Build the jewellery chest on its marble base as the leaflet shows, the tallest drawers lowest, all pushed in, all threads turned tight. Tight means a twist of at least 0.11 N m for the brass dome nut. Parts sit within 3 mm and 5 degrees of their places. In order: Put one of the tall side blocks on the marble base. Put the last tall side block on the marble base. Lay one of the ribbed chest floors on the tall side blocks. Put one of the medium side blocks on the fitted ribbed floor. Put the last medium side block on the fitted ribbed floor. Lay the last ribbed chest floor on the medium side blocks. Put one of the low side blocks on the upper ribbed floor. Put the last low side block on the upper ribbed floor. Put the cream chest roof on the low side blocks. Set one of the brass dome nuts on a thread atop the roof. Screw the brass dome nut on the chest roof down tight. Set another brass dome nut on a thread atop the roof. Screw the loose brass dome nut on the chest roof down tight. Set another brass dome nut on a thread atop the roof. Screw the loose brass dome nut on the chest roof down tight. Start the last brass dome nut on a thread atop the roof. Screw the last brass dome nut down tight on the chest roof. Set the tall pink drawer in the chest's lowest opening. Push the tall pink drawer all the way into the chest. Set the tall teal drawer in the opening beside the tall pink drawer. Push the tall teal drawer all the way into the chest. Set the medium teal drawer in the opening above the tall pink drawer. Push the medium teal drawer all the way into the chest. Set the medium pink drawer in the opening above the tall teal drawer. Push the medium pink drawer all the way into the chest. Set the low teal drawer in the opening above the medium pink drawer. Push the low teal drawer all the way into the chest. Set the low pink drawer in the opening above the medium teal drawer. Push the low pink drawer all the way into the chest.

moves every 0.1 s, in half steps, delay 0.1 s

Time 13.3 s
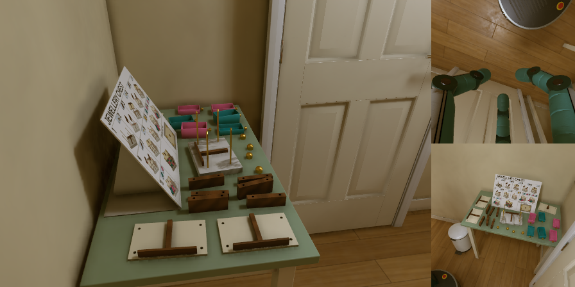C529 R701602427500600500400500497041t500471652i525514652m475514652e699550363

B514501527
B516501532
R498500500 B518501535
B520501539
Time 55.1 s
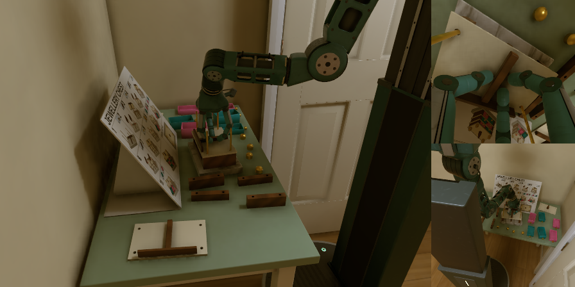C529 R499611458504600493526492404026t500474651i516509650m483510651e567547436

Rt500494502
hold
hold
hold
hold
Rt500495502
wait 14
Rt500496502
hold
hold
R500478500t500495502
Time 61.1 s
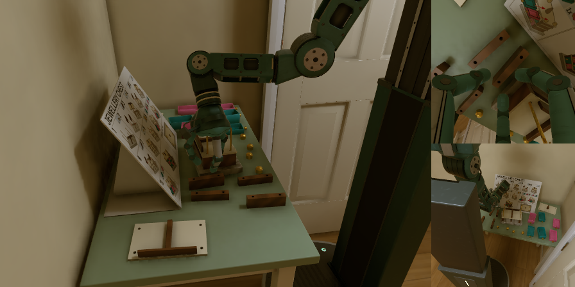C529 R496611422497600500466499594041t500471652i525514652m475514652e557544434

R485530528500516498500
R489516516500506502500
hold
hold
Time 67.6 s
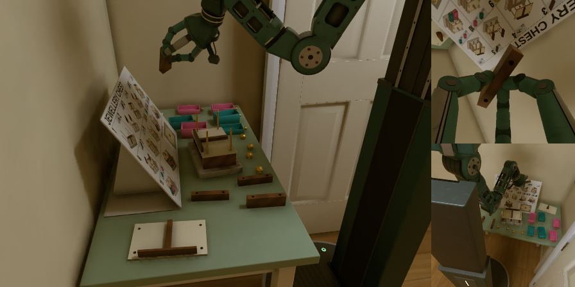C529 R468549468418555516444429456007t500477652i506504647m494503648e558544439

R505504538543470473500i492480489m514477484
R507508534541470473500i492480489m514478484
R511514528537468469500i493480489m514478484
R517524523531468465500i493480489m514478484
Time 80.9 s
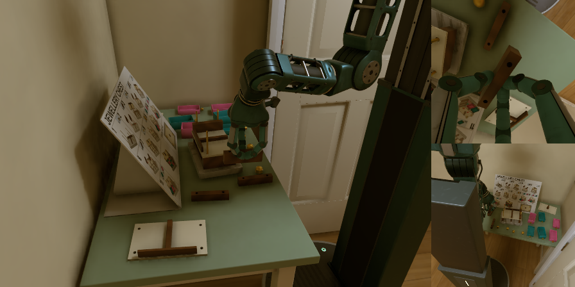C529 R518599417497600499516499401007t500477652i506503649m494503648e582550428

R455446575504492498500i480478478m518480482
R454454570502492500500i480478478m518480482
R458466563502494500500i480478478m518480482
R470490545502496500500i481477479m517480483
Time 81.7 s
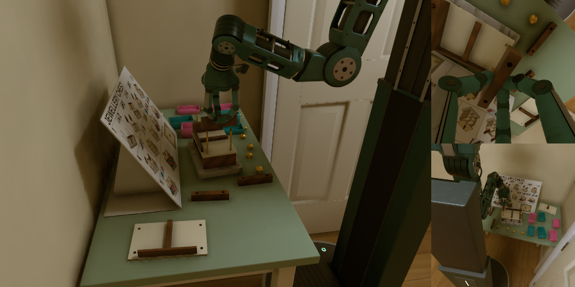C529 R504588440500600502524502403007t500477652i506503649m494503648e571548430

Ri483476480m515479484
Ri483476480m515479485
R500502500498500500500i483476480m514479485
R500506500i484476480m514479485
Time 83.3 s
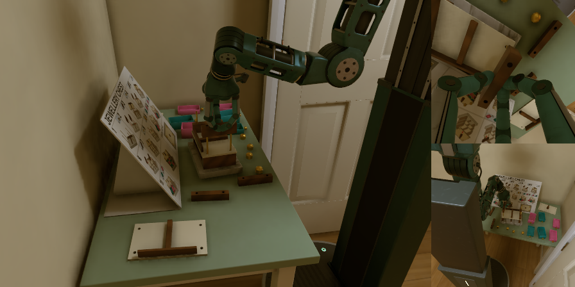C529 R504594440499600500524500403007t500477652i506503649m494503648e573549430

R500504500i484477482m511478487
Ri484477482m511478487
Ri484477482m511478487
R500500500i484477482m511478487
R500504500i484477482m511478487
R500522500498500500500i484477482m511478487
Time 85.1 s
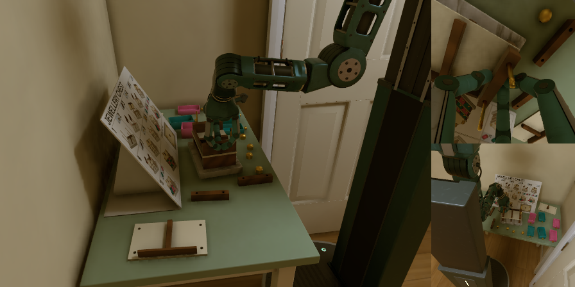C529 R504608440499600498524498403014t500473652i509505649m491505649e575549431

Ri501501500
Rt500501500
Ri505503501m494503501
Rt500503501i509505503m492505503
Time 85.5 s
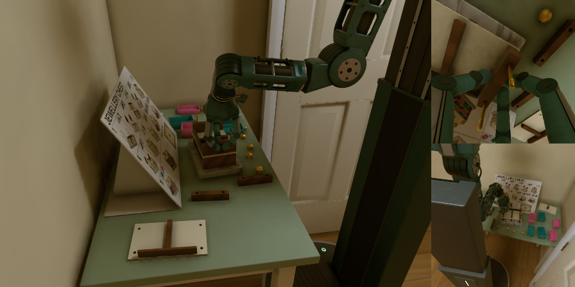C529 R504608440499600498524498403018t500473651i510506649m489506649e575549431

Rt500503501i509505503m492505503
Ri507504502m494503502
Rt500501500
R500496500
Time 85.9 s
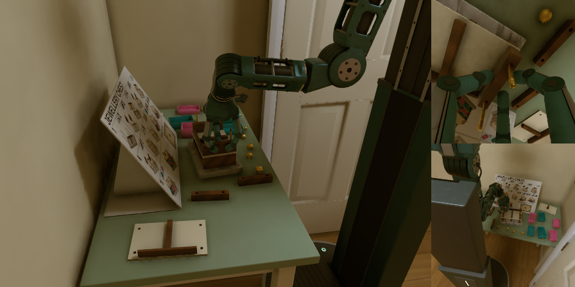C529 R504608440499600498524498403030t500475653i520511652m481511652e575549431

R500476500
R500448500
R498422500
R494408498500506502500m499501500
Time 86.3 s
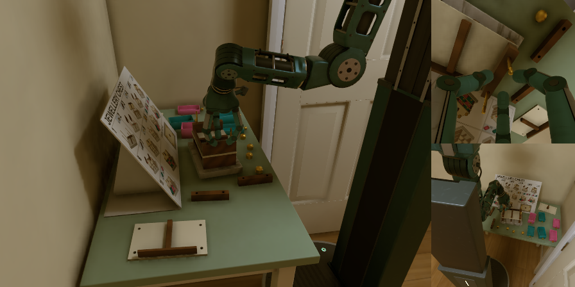C529 R504601440499600498524498403032t500475652i521512652m480512652e575549431

R474420487498522512500i501500500
R451444476495538524500t500499500
R433464472491544532500
R427474470487544536500
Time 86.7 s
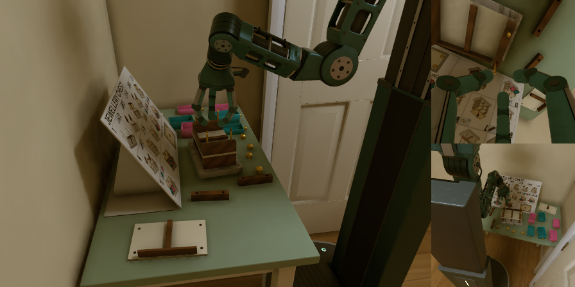C529 R499587438489599497510498400033t500475652i521512652m479512652e569548430

R429478466481542535500
R431480464479542533500
R435480462475542531500
R441482458473542529500
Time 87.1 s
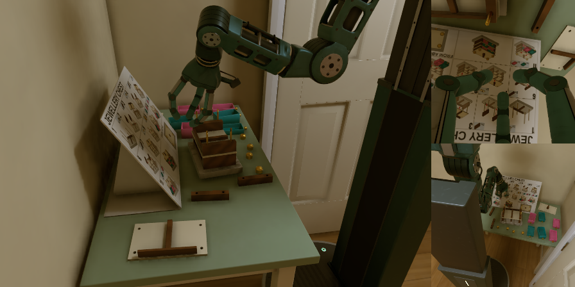C529 R482581431463593493480485403034t500474652i522513652m479512652e562546428

R447484456469542525500
R452486452465542521500
R456488448463544515500
R462490447462544511500
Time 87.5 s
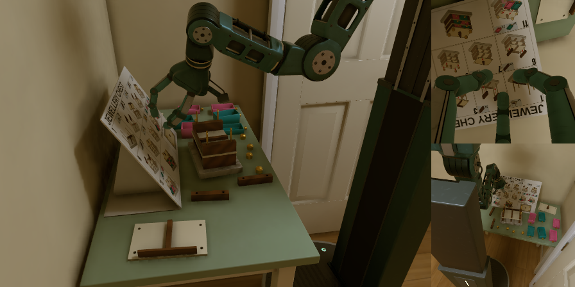C529 R469577419442580488454456423034t500474652i522513652m479512652e557543426

R468492445460542507500
R472494443460542501500
R474492441458542497500
R478492443460542495500
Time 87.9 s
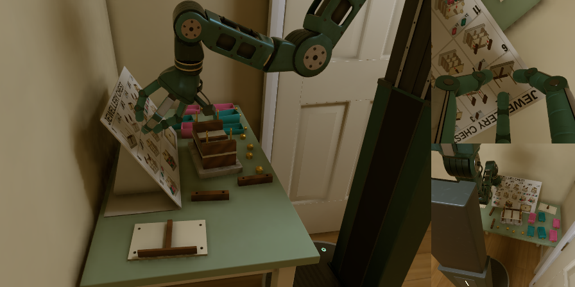C529 R462575407435575486436436457034t500474652i522513652m479512652e551540423

R484494443460542489500
R488494444462542485500
R490492444463542483500
R494494446465542481500
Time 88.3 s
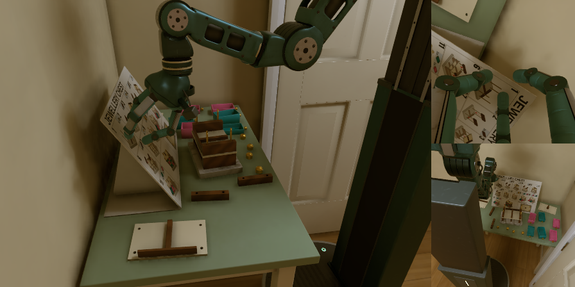C529 R459574395437576485423436498034t500474652i522513652m479512652e544536420

R500494450469542477500
R504494454473542473500
R509496458475542469500
R515498462479542465500
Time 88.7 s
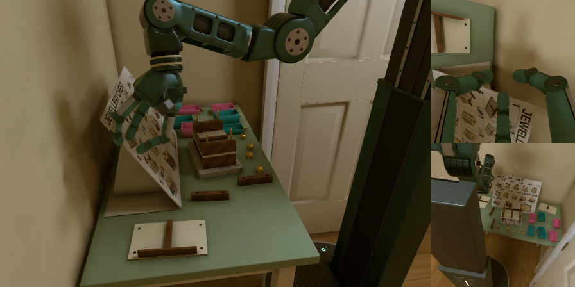C529 R459573384446583486419454536034t500474652i522513652m479512652e538531417

R521498469485542463500
R527498473489542462500
R539500481495540458500
R546502490501536456500
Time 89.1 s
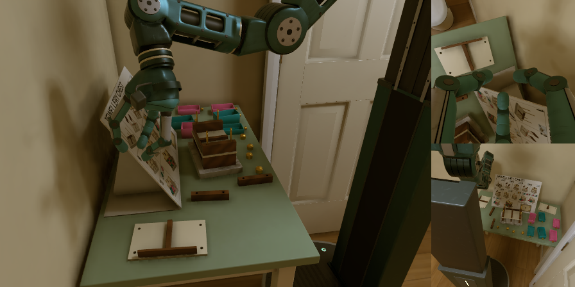C529 R465573377467594491426481564034t500474652i522513652m479512652e533526414

R550504496505532456500
R544506497507528460500
R530514497505522472500
R512520496502516486500
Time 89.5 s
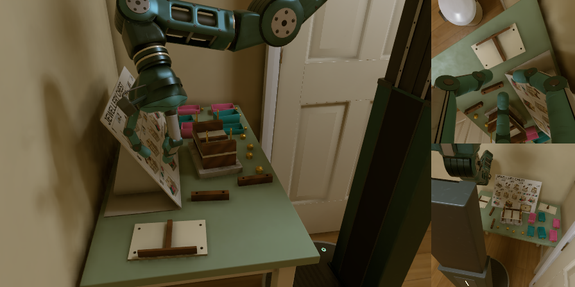C529 R475575377496600499439498579034t500474652i522513652m479512652e530521412

R504514496502508494500
hold
R500500500
hold
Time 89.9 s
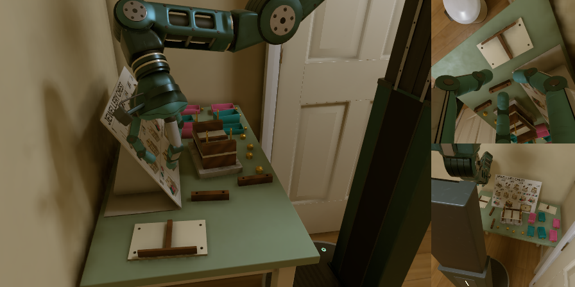C529 R476577376500600500443500582034t500474652i522513652m479512652e529520411

hold
R500506500e500506500
R500518500e500518500
R500532500e498530500
R498542500e498538500
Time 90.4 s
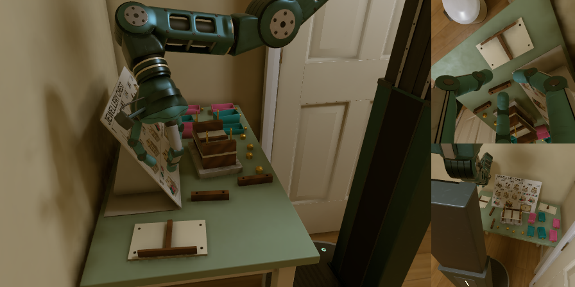C529 R476579376500600500443500582034t500474652i522513652m479512652e529522412

R498550500e498542500
R500550500e500544500
R500546500e500542500
R500542500e500542500
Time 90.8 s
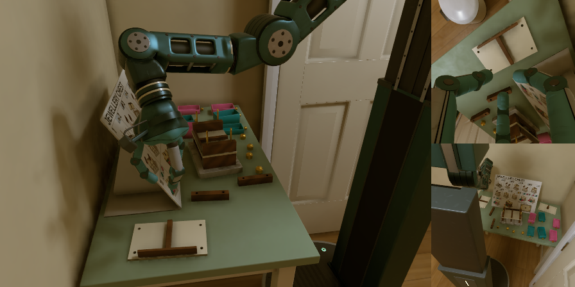C529 R476590376500600500443500582034t500474652i522513652m479512652e529530412

R500542500e500542500
R500538500e500542500
R500540500e500542500
R500540500e500542500
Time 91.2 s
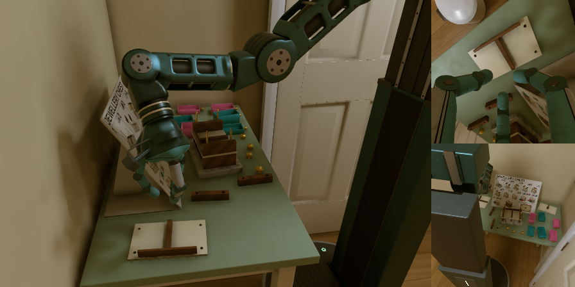C529 R476598376500600500443500582034t500474652i522513652m479512652e529539412

R502540500e500542500
R500538500e500540500
R500540500e500540500
R500542500e500540500
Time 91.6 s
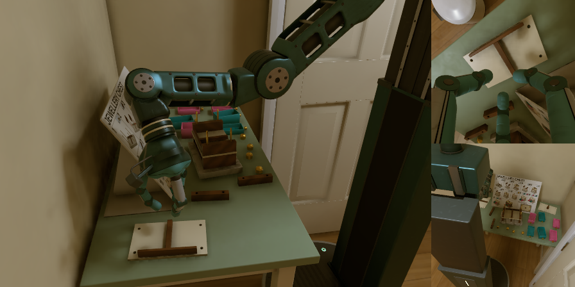C529 R476608376500600500443500582034t500474652i522513652m479512652e529548412

R500542500e500540500
R500538500e500540500
R500528500e500542500
R500516500e500530500
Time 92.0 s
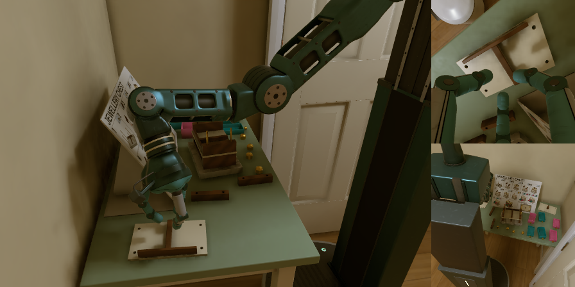C529 R476616376500600500443500582034t500474652i522513652m479512652e529557412

hold
hold
hold
hold
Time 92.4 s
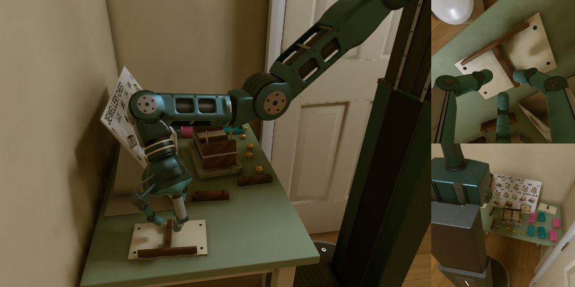C529 R476617376500600500443500582034t500474652i522513652m479512652e529561412

R500524502
R500544502
R502550502
R500540500
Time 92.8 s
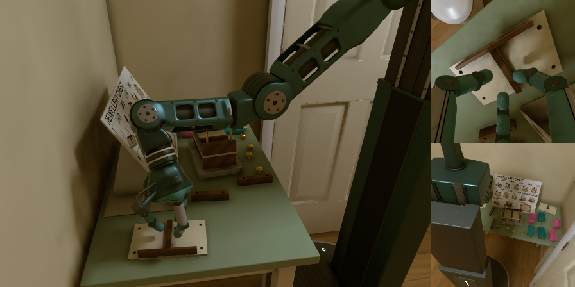C529 R476623376500600500443500582034t500474652i522513652m479512652e529561412

R500524500
hold
R500502500500502500500
Rt500502500i498499500m501499500
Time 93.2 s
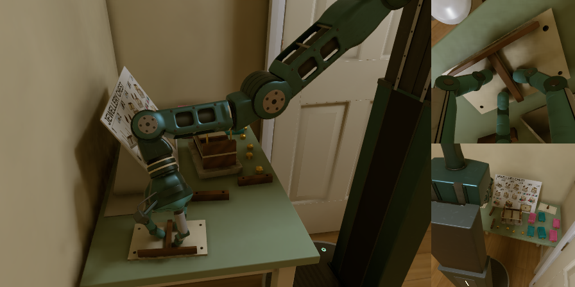C529 R476628376500600500443500582034t500474652i522513652m479512652e528560411

Rt500505500i496498500m503498500
hold
R502500500t500505500i496498500m503498500
Rt500505500i496498500m503498500
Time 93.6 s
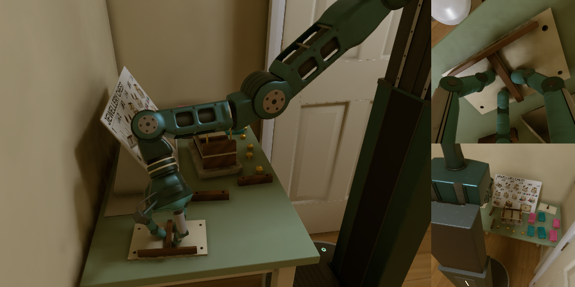C529 R476628376500600500444500583027t500479652i519511652m481511652e528560411

Rt500505500i496497500m503498500
Rt500505500i500500499m503498500
Rt500505500i501501500m503498500
Rt500505500m503498501
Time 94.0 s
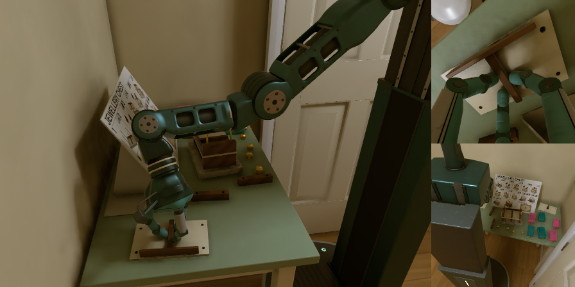C529 R476628376500600500444500583019t500485653i517510652m484509652e528560412

Rt500505500m504498500
Rt500505500m504498500
Rt500501500m505497500
hold
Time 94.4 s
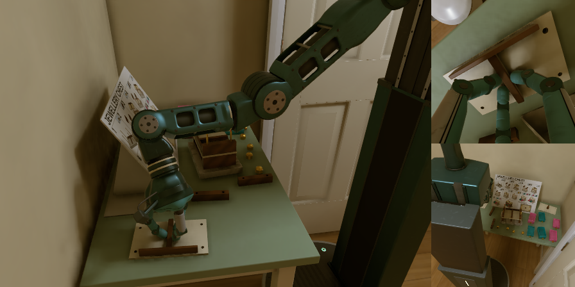C529 R476627376500600500444500583013t500489653i518511653m489507652e528560411

Rm505497500
Rm505497500
Rm505497499
Rt500513493i483490491m515491489
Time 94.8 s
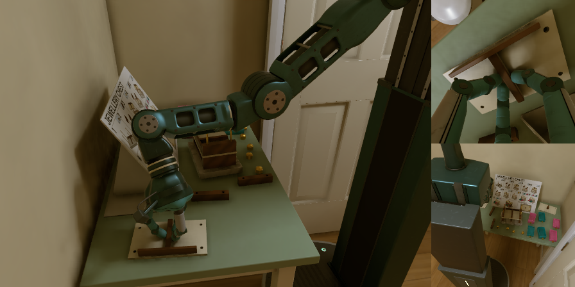C529 R476627376500600500444500583011t500489653i519511653m493504653e528560412

Rt500525484i468482478m528484474
Rt500531476i460477465m536479461
Rt500529478i461477466m535480463
R500496500i461478467
